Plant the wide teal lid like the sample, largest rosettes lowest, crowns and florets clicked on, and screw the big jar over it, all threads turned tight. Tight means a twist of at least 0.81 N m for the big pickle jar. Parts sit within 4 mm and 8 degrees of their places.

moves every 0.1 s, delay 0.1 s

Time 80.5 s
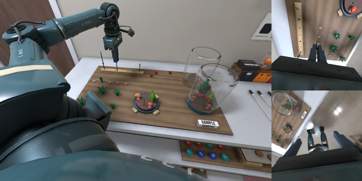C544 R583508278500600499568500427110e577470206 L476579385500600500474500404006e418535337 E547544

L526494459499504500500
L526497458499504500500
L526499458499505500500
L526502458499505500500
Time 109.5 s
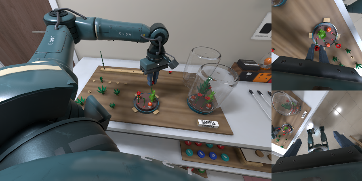C544 R583508278500600499568500427110e577470206 L518590354500600500412500453016e443528349 E547544

hold
L501501500
L501503499
L501505499
L500505500
L500505500
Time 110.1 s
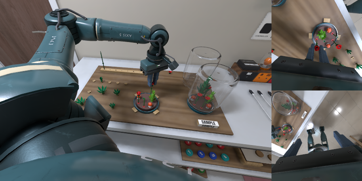C544 R583508278500600499568500427110e577470206 L518591354500600500412500453016e444528349 E547544

L500506500
L500506500
L500506500
L500504500
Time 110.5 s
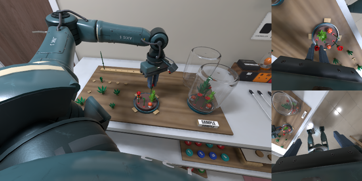C544 R583508278500600499568500427110e577470206 L518593354500600500412500453016e444529349 E547544

L500502500
hold
hold
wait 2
L500502500
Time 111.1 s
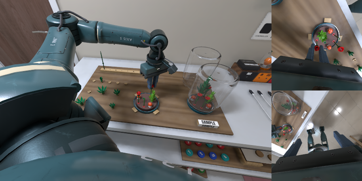C544 R583508278500600499568500427110e577470206 L518594354500600500412500453016e444529349 E547544

L500504500
L500506500
L499508500
L499509500
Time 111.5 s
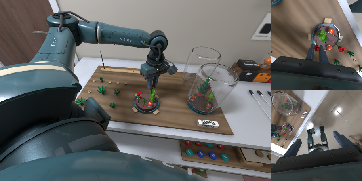C544 R583508278500600500568500427110e577470206 L519595354500600500412500453016e444530349 E547544

hold
hold
hold
hold
hold
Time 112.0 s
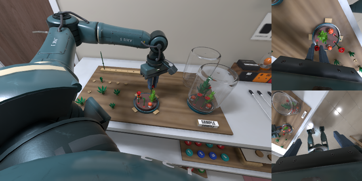C544 R583508278500600500568500427110e577470206 L519595354500600500412501453016e444530350 E547544

L499504500499499501490
L500500500499499501510
L500500500500500500500
hold
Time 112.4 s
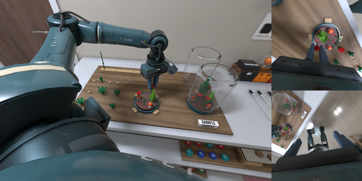C544 R583508278500600499568500427110e577470206 L519595354500600500412500453025e444530349 E547544

L500499500
L500498500
L500491500
L500482500500500500540
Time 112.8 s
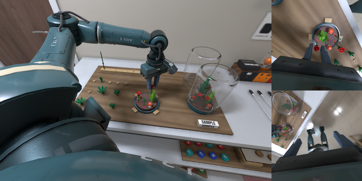C544 R583508278500600499568500427110e577470206 L519595354500600500412500453026e444530349 E547544

L500468500500500500540e499488498
L500456500500500500540e499483497
L500450500500500500540
L500449500500500501540
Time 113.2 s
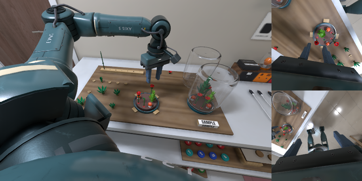C544 R583508278500600499568500427110e577470206 L519581354500600500412500453044e443525348 E547544

L500452500500500501540
L500456500500500500540
L500468500500500500539
L500480500
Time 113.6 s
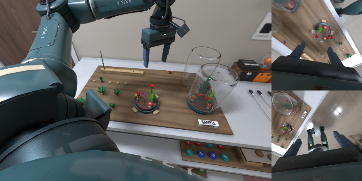C544 R583508278500600499568500427110e577470206 L519560354500600500412500453080e445519347 E547544

L500491500
hold
hold
hold
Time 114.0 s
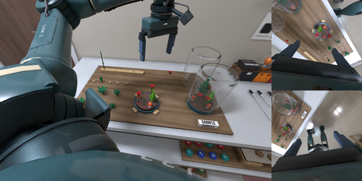C544 R583508278500600499568500427110e577470206 L519554354500600500412500453110e446517347 E547544

L500500501
B501499500
L500500500 B507495500
B518487499
B530479498
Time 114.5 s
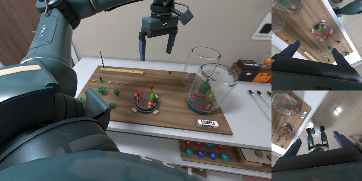C544 R583508278500600500568500427110e577470206 L519554354500600500412500453110e446517347 E547544

B536475498
B535475498
B529479499
B518488499
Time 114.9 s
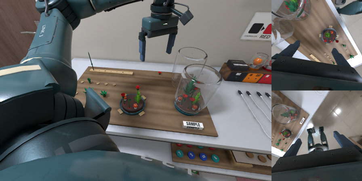C544 R583508278500600499568500427110e576470206 L519554354500600500412500453110e445517347 E547544

hold
hold
hold
hold
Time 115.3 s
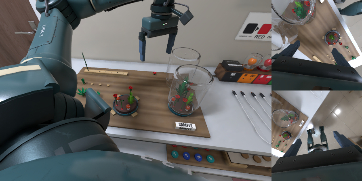C544 R583508278500600499568500427110e577470206 L519554354500600500412500453110e446517347 E547544

hold
hold
hold
L500498501500500500460
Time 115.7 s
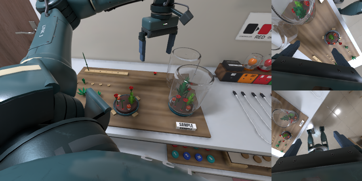C544 R583508278500600499568500427110e577470206 L519554354500600500412500453110e446517347 E547544

L501496503500499500460
L501495506500493500460
L502496510501487500460
L503498513501484501460
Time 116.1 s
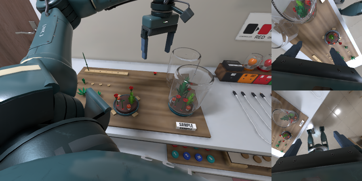C544 R583508278500600499568500427110e577470206 L519553355500600500414500449091e446517347 E547544

L503499514501482501460
L502500514501481501460
L502501514501481501465
L502502513501482501500
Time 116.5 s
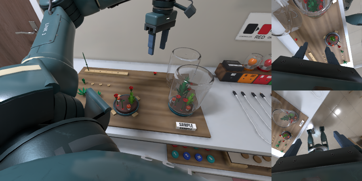C544 R583508278500600499568500427110e577470206 L520552361498600501431500428055e449516347 E547544

L503503513501482501500
L503504513501481501500
L502504513501481501500e506496500
L502504513501482501500
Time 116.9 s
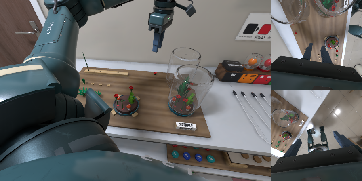C544 R583508278500600499568500427110e577470206 L521554368496600501457499410029e453515348 E547544

L502503513501482500500
L502505513501482500500
L503505512500482501500
L503505512500482501500
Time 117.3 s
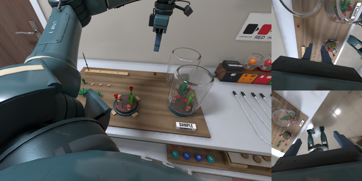C544 R583508278500600499568500427110e577470206 L522556373495600501481500402029e455515348 E547544

L502506512500482501500
L502506512500482501500
L502506512500481501500
L502507511500482502500
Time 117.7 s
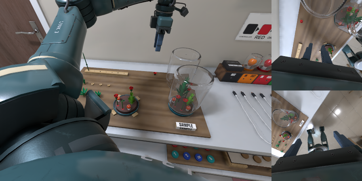C544 R583508278500600499568500427110e577470206 L523558378493600499509500400029e459515349 E547544

L502507511500482502500
L502507511500482501500
L502507511500482501500
L502507511500482501500
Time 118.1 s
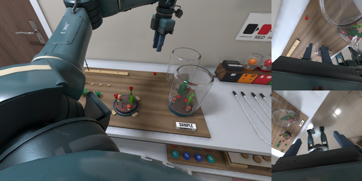C544 R583508278500600499568500427110e577470206 L524561383491600496536500407029e463516349 E547544

L502508510500481501500
L503509510500481501500
L503509510499482500500e510500499
L502509510499482500500e509501499
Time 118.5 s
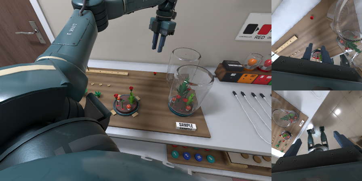C544 R583508278500600499568500427110e577470206 L525565388491599493562500421029e468518349 E547544

L502508510500482501500
L503509509499482501500
L503509509499482500500
L502510509499481500500
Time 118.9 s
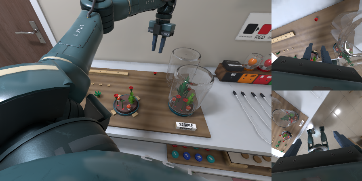C544 R583508278500600500568500427110e577470206 L526568392492599489581500441029e473519349 E547544

L502510509499481501500
L502511508499482501500
L503511508499482500500
L502511508499482500500
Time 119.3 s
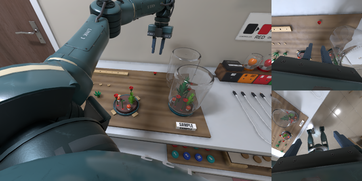C544 R583508278500600499568500427110e577470206 L527574396495599485595500470029e479523349 E547544

L502511507499482500500
L503511507499482500500
L503511507499482500500
L503512507499482500500
